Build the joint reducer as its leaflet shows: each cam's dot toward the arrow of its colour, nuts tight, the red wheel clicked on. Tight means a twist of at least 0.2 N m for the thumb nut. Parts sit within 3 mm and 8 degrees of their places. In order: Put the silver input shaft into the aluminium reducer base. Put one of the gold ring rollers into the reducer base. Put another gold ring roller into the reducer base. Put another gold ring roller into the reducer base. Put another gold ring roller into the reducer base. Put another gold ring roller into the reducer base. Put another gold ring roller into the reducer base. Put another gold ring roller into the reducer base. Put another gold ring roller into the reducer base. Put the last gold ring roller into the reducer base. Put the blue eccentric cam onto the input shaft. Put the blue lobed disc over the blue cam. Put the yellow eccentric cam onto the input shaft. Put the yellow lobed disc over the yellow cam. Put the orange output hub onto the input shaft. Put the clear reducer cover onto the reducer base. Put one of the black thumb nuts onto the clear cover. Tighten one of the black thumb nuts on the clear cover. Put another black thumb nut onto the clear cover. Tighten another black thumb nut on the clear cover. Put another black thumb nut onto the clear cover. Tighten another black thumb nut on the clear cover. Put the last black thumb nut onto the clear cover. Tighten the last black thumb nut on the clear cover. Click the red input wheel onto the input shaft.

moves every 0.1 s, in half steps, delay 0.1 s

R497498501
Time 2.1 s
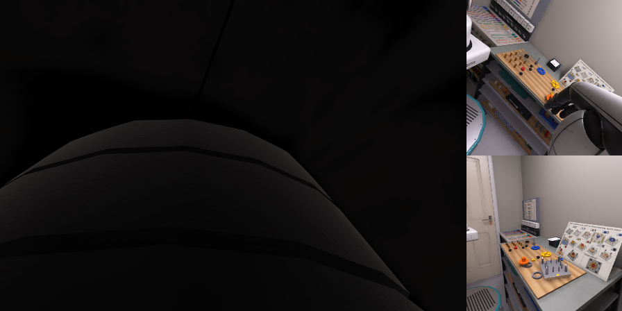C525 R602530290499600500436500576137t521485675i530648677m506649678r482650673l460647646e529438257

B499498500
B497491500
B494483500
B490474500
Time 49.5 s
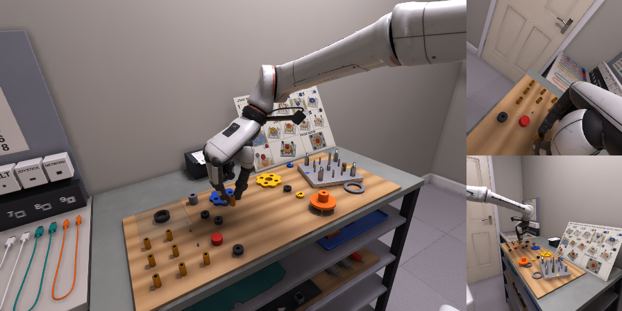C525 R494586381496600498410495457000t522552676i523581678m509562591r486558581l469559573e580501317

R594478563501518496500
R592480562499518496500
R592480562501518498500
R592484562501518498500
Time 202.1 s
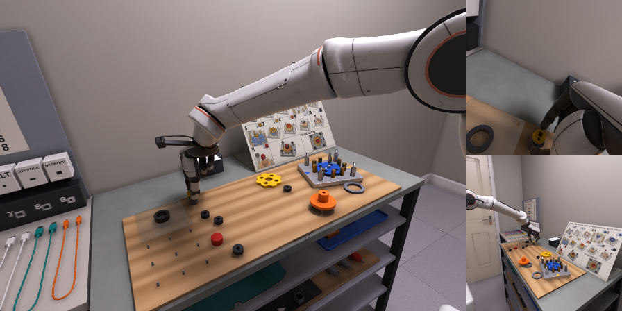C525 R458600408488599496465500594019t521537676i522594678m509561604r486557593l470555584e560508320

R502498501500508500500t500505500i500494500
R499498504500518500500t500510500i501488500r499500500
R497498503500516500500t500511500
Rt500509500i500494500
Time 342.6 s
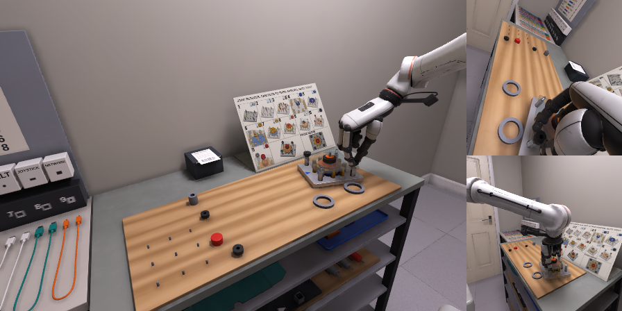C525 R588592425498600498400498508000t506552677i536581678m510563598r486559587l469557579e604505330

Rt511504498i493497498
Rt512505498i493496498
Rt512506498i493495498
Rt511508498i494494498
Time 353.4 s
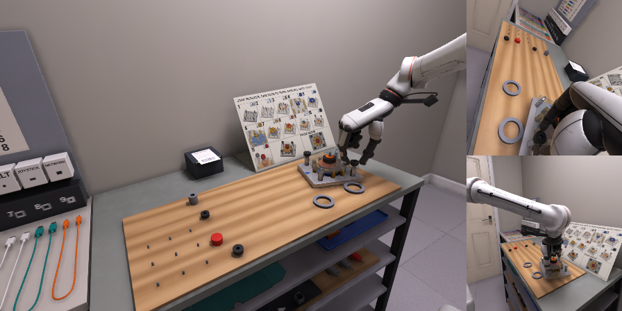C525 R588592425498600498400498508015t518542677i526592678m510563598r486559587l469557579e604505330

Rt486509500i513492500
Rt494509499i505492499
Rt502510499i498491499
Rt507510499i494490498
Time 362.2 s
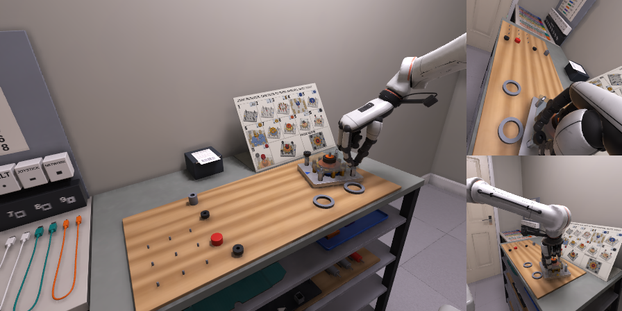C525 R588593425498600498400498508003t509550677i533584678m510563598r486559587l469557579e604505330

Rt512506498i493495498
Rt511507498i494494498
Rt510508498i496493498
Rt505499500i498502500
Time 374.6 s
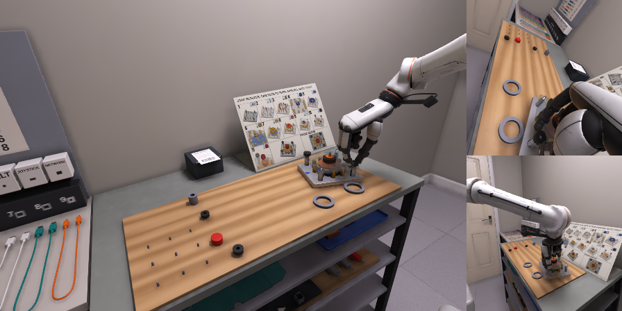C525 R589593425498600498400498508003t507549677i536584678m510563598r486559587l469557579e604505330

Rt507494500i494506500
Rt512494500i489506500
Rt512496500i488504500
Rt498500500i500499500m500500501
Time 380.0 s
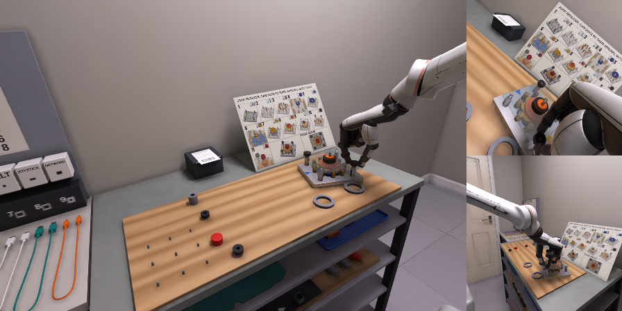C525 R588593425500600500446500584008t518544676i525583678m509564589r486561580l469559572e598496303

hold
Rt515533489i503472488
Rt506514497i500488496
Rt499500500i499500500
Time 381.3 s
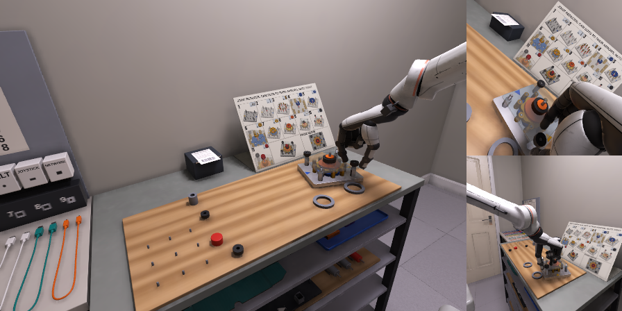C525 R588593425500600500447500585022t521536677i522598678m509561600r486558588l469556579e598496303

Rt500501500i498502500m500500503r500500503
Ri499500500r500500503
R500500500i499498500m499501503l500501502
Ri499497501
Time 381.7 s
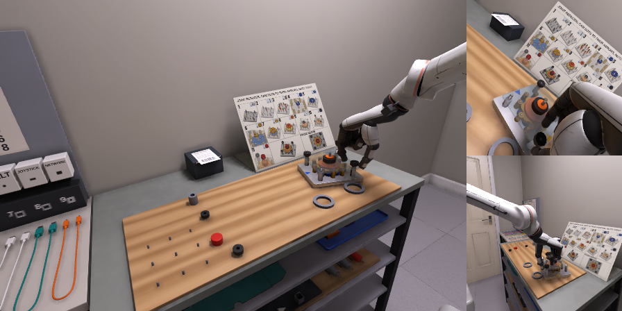C525 R588593425500600500447500585022t521537677i520600678m509561604r486557593l470554583e598496302

Ri499496501l500501502
Ri500495500
R501488498
R499470497i500495499
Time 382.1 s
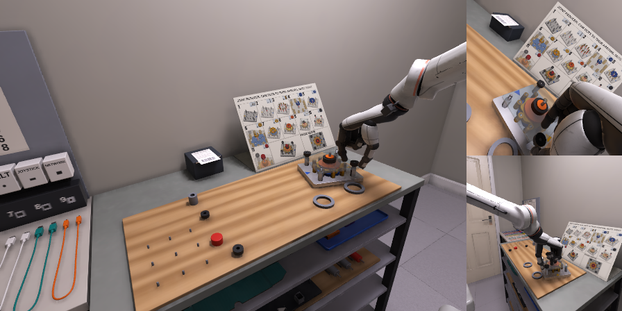C525 R588592425500600500447500585021t521537677i521597678m509561604r486557594l470555584e598496302

R482456492i500497500
R455458484500496500500i500499500
R427470477500494500500
R408484473500494500500
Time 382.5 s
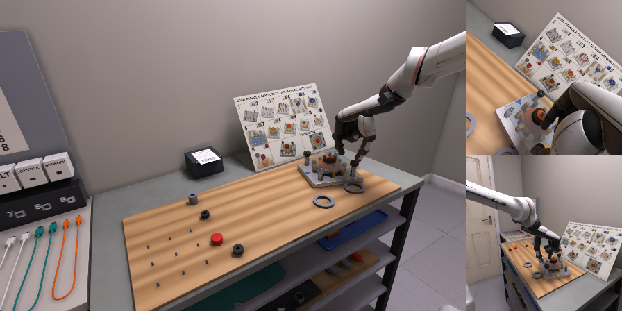C525 R579584422500600500445500583020t521537677i521596678m509561605r486557594l470555585e597496297

R397494468500494500500i500499500
R396500465500492500500
R397502468
R395504467499494502500
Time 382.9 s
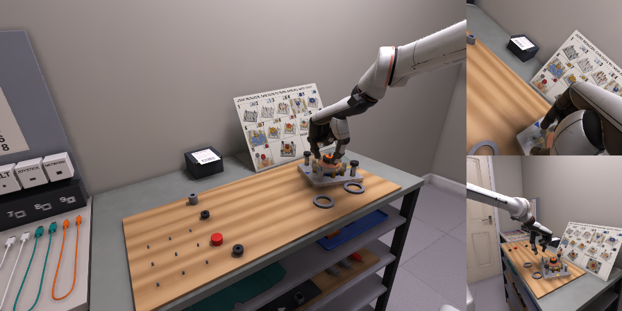C525 R556584416501600500441501581020t521537677i521596678m509562605r486557594l470555585e596496293

R397506468499494502500
R397506468499494502500
R395508467499494502500
R397508468501494503500
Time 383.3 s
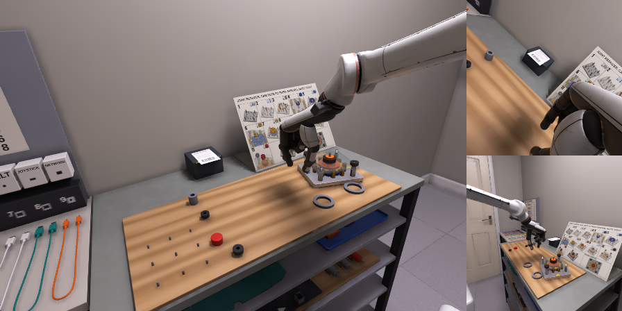C525 R533585409502600500438501578020t521537677i521596678m509562605r486557594l470555585e595496294

R395512467501494503500
R397512468499494504500
R395512467499494504500
R399512468501494503500
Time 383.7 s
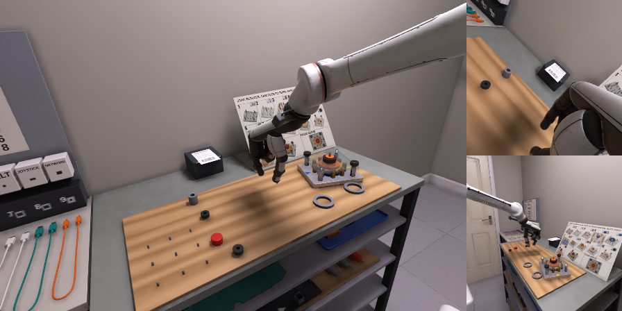C525 R510588402502600500435501576020t521537677i521596678m509562605r486557594l470555585e592496298

R397514468501494503500
R397514468
R399518468499496502500
R399522468499494502500
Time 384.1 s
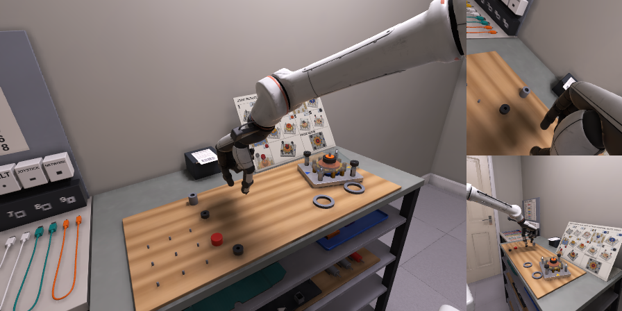C525 R488592395502600500432501573020t521537677i521596678m509562605r486557594l470555585e583497304

R406528473499494504500
R423530478501494504500
R447532483
R468536490
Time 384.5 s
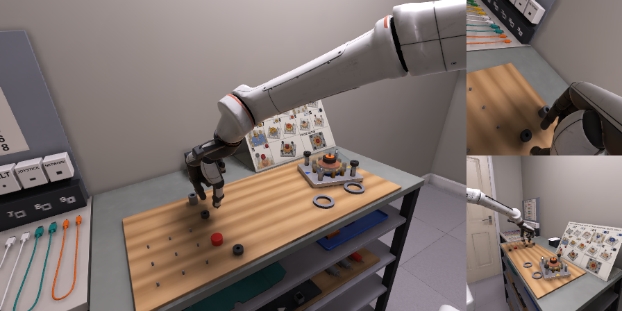C525 R470598390502600500429501570020t521537677i521596678m509562605r486557594l470555585e574500309

R487528496
R498512499499500502500
hold
hold
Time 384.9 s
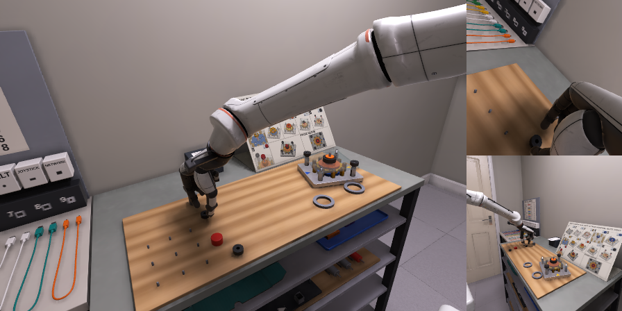C525 R468602389501600500429501570020t521537677i521596678m509562605r486557594l470555585e572501310

hold
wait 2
R506496502
hold
hold
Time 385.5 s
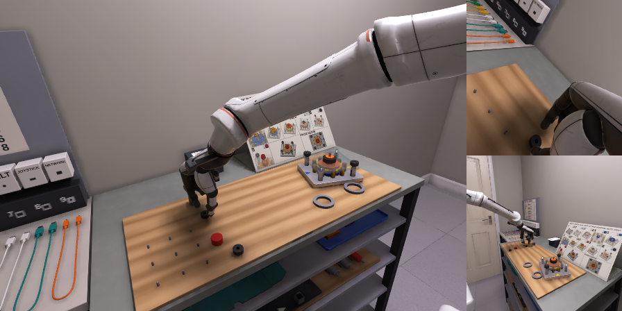C525 R468602389501600500429501570020t521537677i521596678m509562605r486557594l470555585e572501310

hold
R503506499
R503514499
R503518499
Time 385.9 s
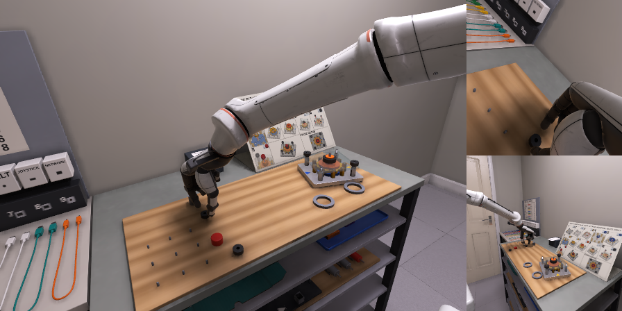C525 R469604389501600500429501570020t521537677i521596678m509562605r486557594l470555585e572501311

R502516501
R503514499
R503510499
hold
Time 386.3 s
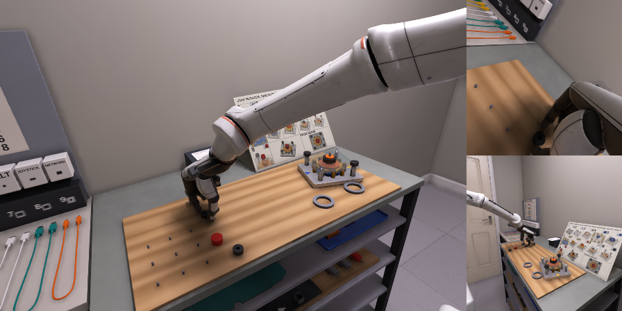C525 R469607389501600500429500570020t521537677i521595678m509562605r486557594l470555585e571502311

hold
Rt500505500i500494500
Rt500511500i501488500
Rt500512500i501487500
Rt500502500i500496499
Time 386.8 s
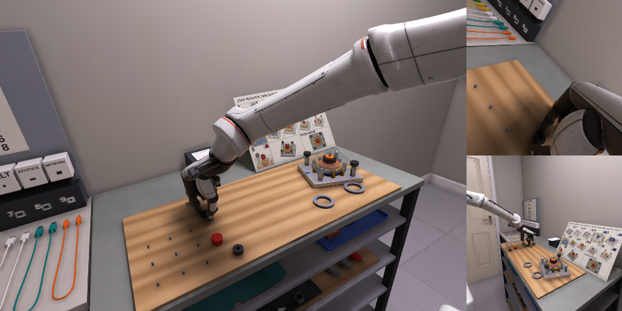C525 R468606390500600500429500570009t521545677i522588679m509562605r486557594l470555585e571502311

Rt501504498i501493497m500500498r500500497l501500498
Rt501507498i501491497m500500495r500500496l501501496
Rt501508498i501493498r500500496
Rm500500495r500500496l501501496
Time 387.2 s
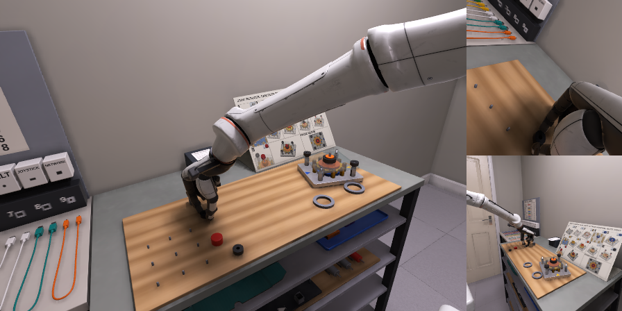C525 R468607389500600500429500570009t521545677i522586678m509562601r486557590l470556581e571502311

Rm500500496r500500496l501501497
Rm500500496r500500496l501501497
Rm500500496r500501496l500501497
Rm500500496r500501496l500500497
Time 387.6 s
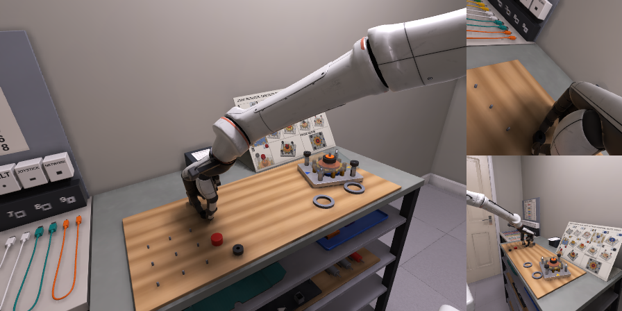C525 R469607389500600500429500570009t521545677i522587678m509563597r486557586l470557577e571502311

Rm500500496r499501496l500501497
R503496499m500500496r499501496l500501497
R502484501m500500496
R505464504m500501496r500502498l500501498
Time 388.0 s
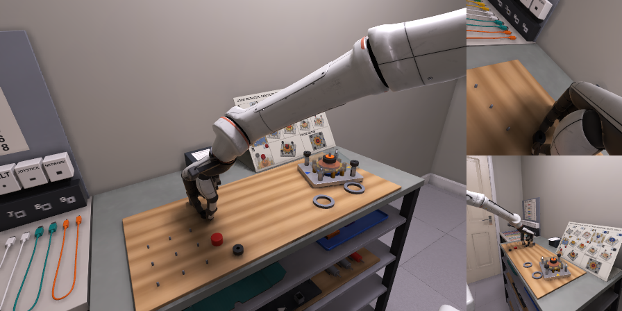C525 R469606389501600500429500570009t521545677i522587678m509563592r486558581l469559574e571502311

R514446509500502500500
R536438520500506500500
R563442532500510500500r499502499
R583452543500510500500
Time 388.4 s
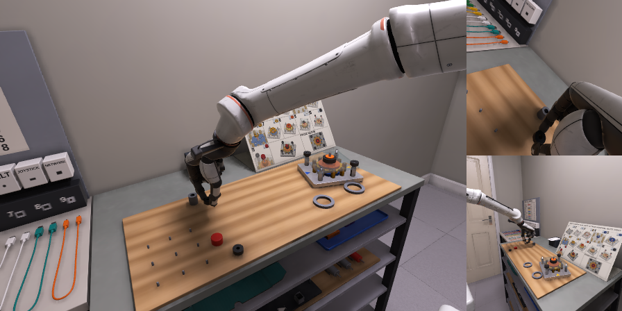C525 R476594394500600500432500573009t521545677i522587678m509564589r486560580l469559572e577499308

R592462548500510500500
R593472550500510500500
R595478551499510497500
R598480554499510497500
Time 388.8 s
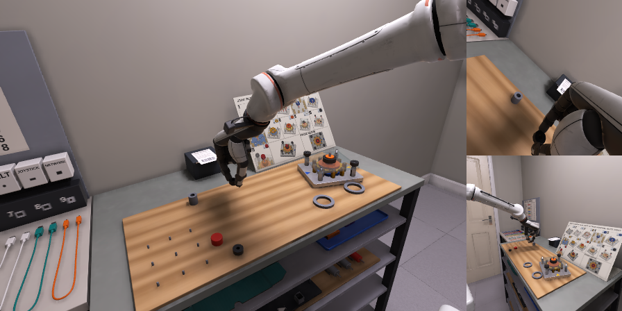C525 R496587405500600500438500578009t521545677i522587678m509564589r485561580l469559572e585497305

R598484554501510498500
R597488551501510498500
R599488552501510498500
R598488554501510498500
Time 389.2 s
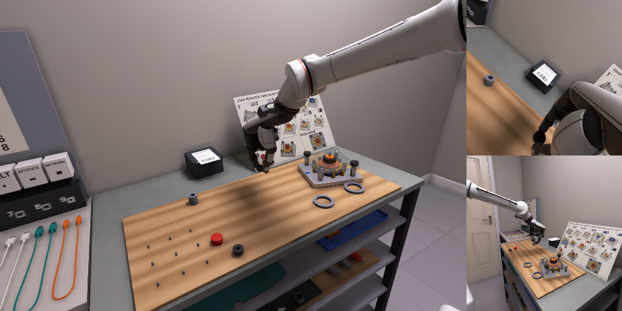C525 R517584416500600500444500583009t521545677i522587678m509564589r485561580l469559572e589497304

R598490554501510498500
R597492551501510498500
R595492551501510498500
R597492553501510498500
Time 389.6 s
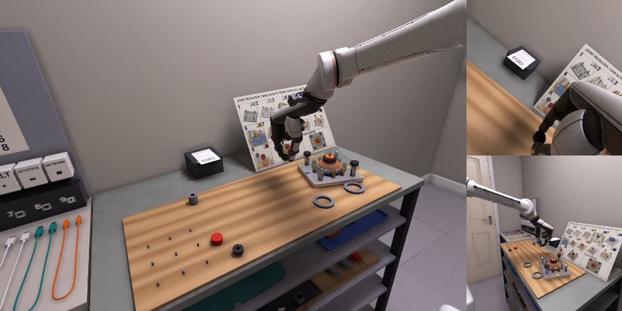C525 R538583428499600500450500587009t521545677i522587678m509564589r485561580l469559572e592497306

R598494554501510498500
R597496551501510498500
R597496551501510498500
R595498551501510498500
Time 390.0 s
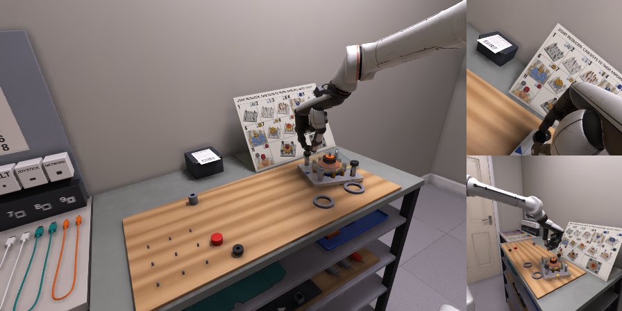C525 R559582439499600499456500590009t521545677i522587678m509564589r485561580l469559572e594498312

R595502551501510498500
R591506550503510499500
R581508542503510499500
R565514533501508498500
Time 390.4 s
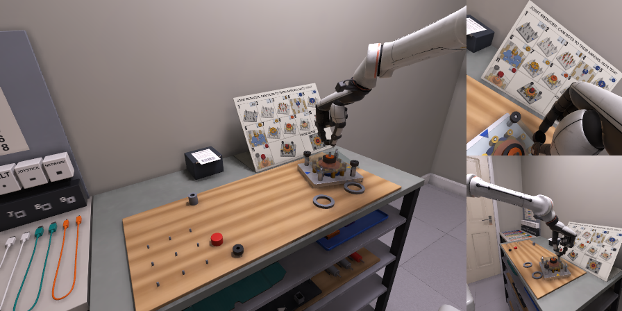C525 R579583450499600499463500593009t521545677i522587678m509564589r485561580l469559572e597500320

R545522523501506498500
R526524512
R510520503
R500514500
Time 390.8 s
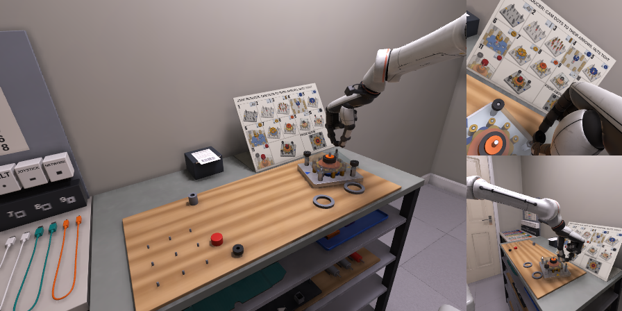C525 R586588454500600499465501594009t521545677i522587678m509564589r485561580l469559572e598502324

hold
hold
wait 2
Rt502508498
R499498497
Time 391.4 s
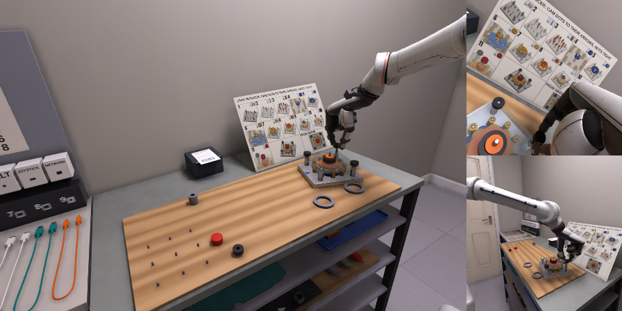C525 R585589454500600500465500594009t521545677i522587678m509564589r485561580l469559572e598502324

R497498495
hold
hold
hold
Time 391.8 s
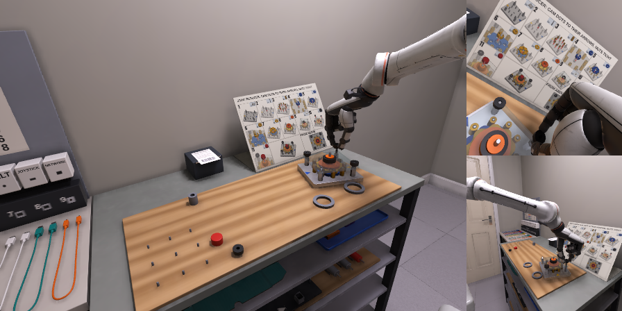C525 R585589453500600500465500594009t522545676i522587678m509564589r485561580l469559572e598502323

R501498498
R503500497496500501500
R503502497495500503500
R503502497
R501502496
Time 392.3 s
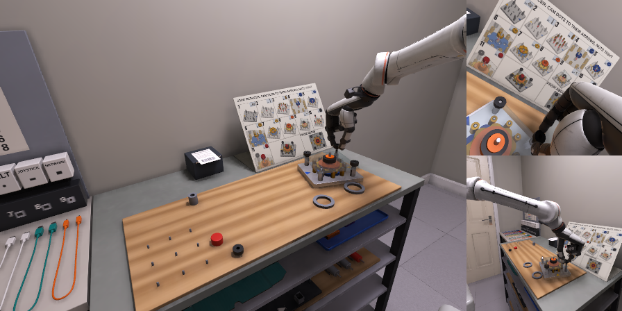C525 R585589453499600497465502594009t522545676i522587678m509564589r485561580l469559572e598502324

R501504498
R501506498
R501508498
R499508497
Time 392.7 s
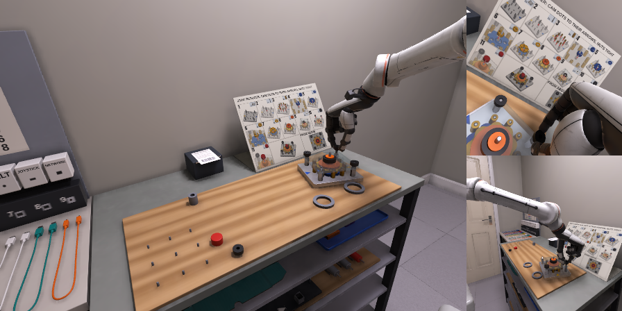C525 R586591453499600497465502594009t522545676i522587678m509564589r485561580l469559572e598502325

R499506497
Rt500508498
hold
R500500500
Ri501492498
Rt500501499i500500499m500500502r500499502l500499502
Rt500495500i500505500m500500504r500499503l500499503
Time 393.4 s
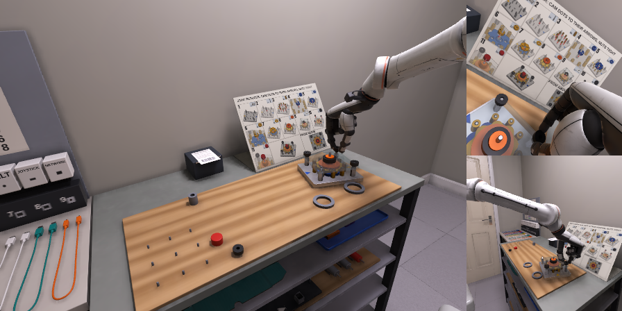C525 R585592453499600497465502594010t522544676i522587678m509564589r485561580l469559573e598502325

Rt496496500i503505500m500499504r500499504
Rt490499500i510502500m500499504l501500503
Rt484505500i515496500r500500503
Rt484508500i515492500m500500503l501500502
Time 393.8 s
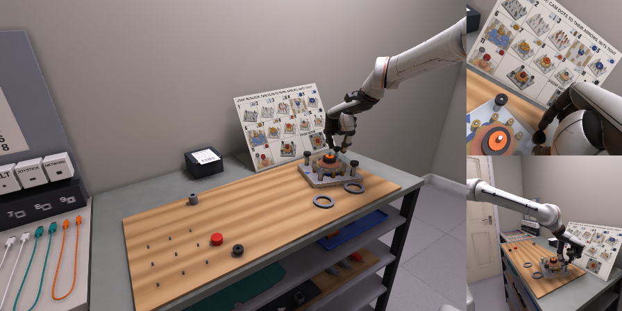C525 R585592453499600497465502594013t513542676i532590678m509563594r485560584l469558576e598502325

Rt491509500i509492500r500500502
Rt500509500i501491499m500500502l501499501
Rt506510499i495490498r500499501l501499501
Rt507509499i494491498m500500501r500499501
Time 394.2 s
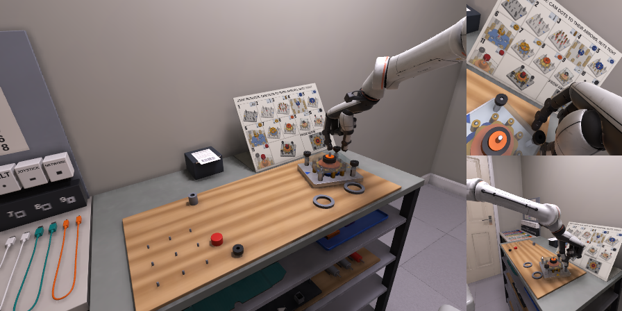C525 R585592453499600497465502594000t506553677i539580678m509563597r486559586l469558578e598502325

Rt507505500i495494499m500500501l500500501
Rt508503500i496495498r500500501
Rt509503499i495495498m500500501
Rt510503498i494495497
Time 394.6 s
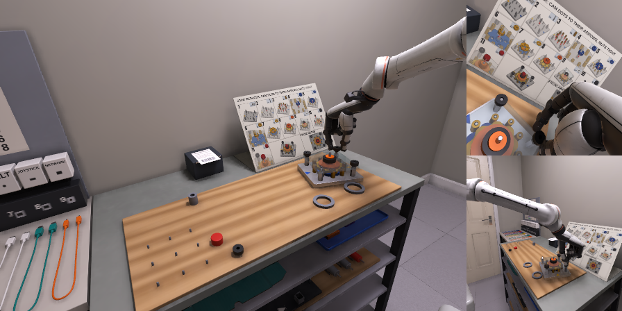C525 R585592453499600497465502594000t508551677i536582678m509563598r486559587l469557579e598502325

Rt511504498i493495497
Rt512505498i493495497
Rt511506498i493494498r500500501
Rt510508498i494493498m500500501l501500501
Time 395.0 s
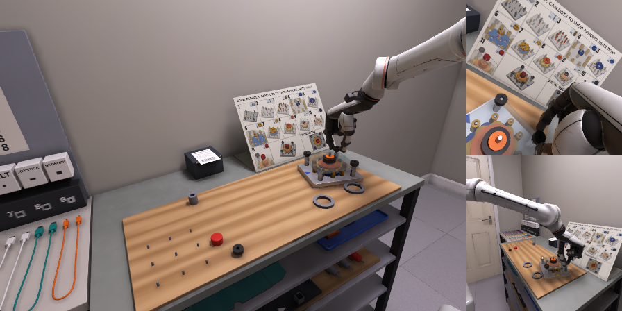C525 R586592453499600497465502594008t516546677i527586678m509563598r486559588l469558579e598502325

Rt509509498
Rt504498500i498502500
Rt502496500i499505500
Rt500496500i501505500
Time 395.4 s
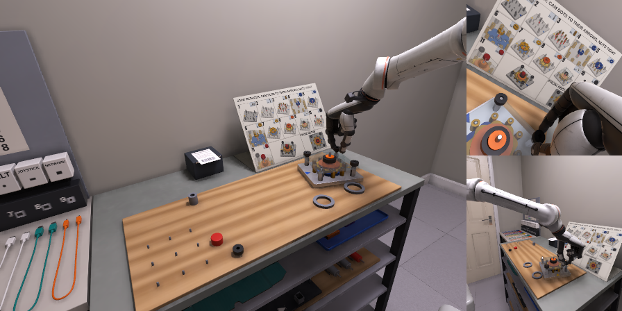C525 R586592453499600497465502594012t521543677i522588678m509563599r486559589l470557580e598502325

Rt494499500i507503500
Rt486503500i513498500
Rt483507500i516493500
Rt487509499i511492499
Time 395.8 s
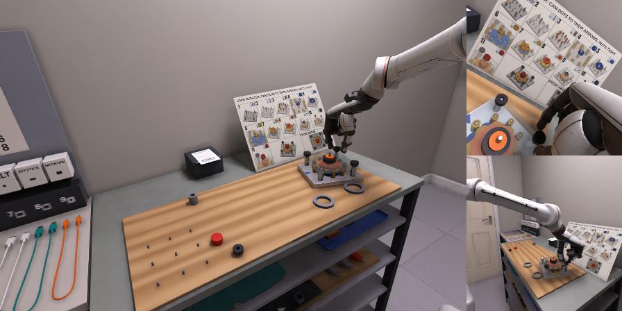C525 R585592453499600497465502594011t509544677i535588678m509563599r486559589l470557580e598502325

Rt496509499i504492499
Rt504510499i497491499
Rt508509499i495490498
Rt508505500i496493499
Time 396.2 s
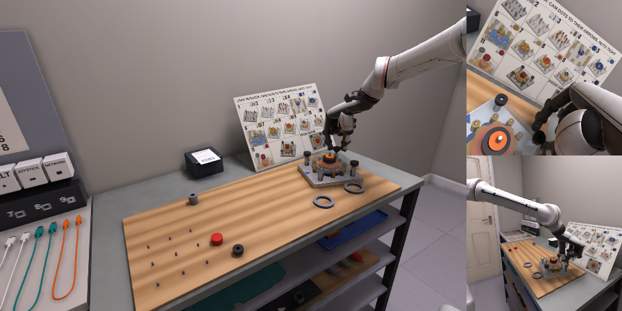C525 R585592453499600497465502594000t506553676i538580678m509563599r486559589l470557580e598502325

Ri496495498
Rt508503500i495495498
Rt509503499i493496497
Rt511503498i493496497
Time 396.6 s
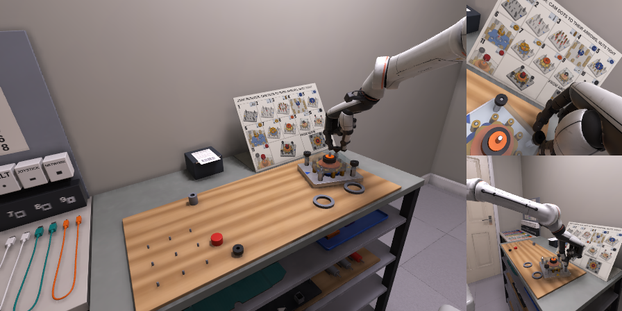C525 R585592453499600497465502594001t508550677i535582678m509563599r486559589l470557580e598502325

Rt512504498i493495497
Rt512506498i493494498
Rt511507498i494493498
Rt510508498i496493498
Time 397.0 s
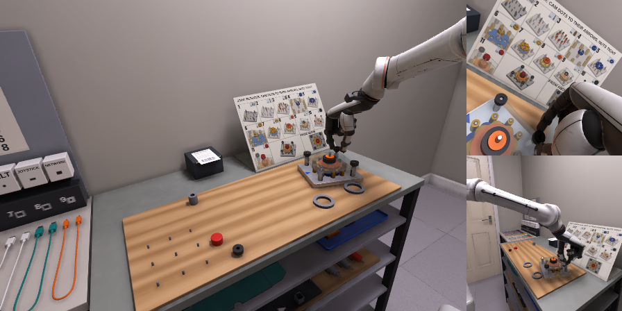C525 R586592453499600497465502594008t517546677i525586678m509563599r486559589l470557580e598502325

Rt505499500i497501500
Rt503496500i498504500
Rt501496500i499505500
R499498497t497497500i504504500
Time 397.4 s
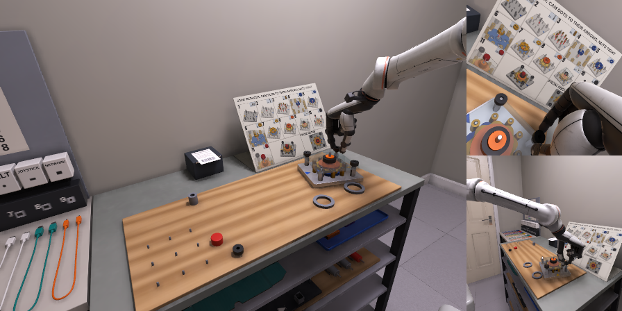C525 R585592453499600497465502594013t522542677i522589678m509563599r486559589l470557580e598502325

Rt489501500i511500500
Rt484506500i516495500
Rt484509500i514492500
Rt492509499i507492499
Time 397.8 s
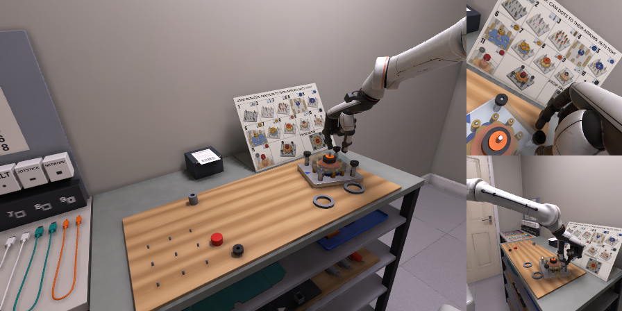C525 R585592453499600497465502594008t506545677i538586678m509563599r486559589l470557580e598502325

Rt501509499i500491499
Rt507510499i495490498
Rt509506500
Ri495494498
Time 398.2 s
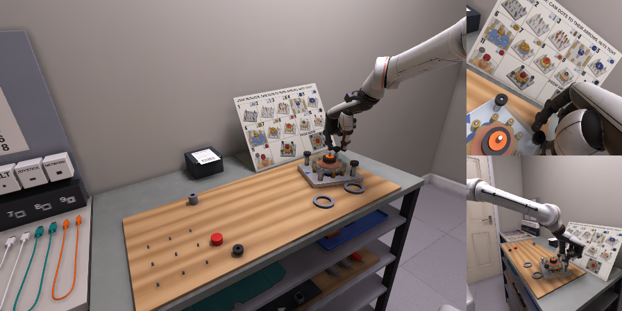C525 R585592453499600497465502594000t506553677i538580678m509563599r486559589l470557580e598502325

Rt508504499i496495498
Rt509503499i495496498
Rt510503498i493496497
Rt511504498i492496497
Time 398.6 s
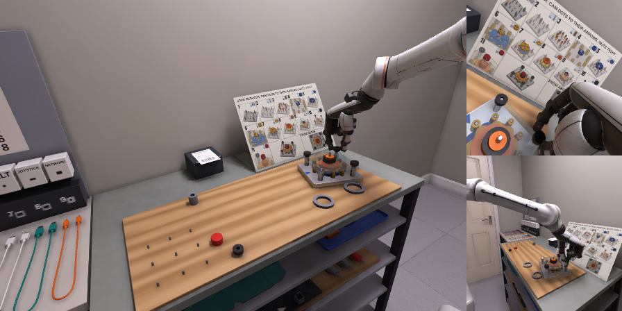C525 R585592453499600497465502594003t509549677i534583678m509563599r486559589l470557580e598502325

Rt512505498i492495497
Rt512506498i494493498
Rt510508498i495493498
Rt506499500i496501500
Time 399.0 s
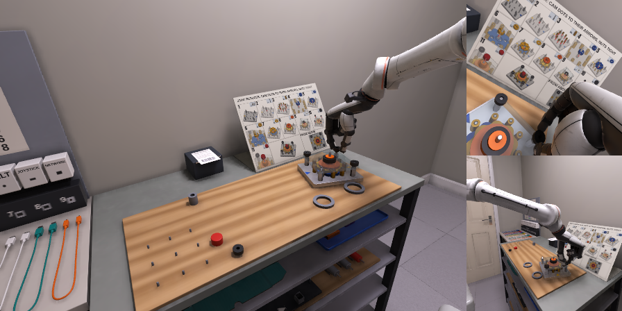C525 R586592453499600497465502594008t519545677i524586678m509563599r486559589l470557580e598502325

Rt504497500i498503500
Rt502495500i499505500
Rt499497500i502504500
Rt492500500i508501500
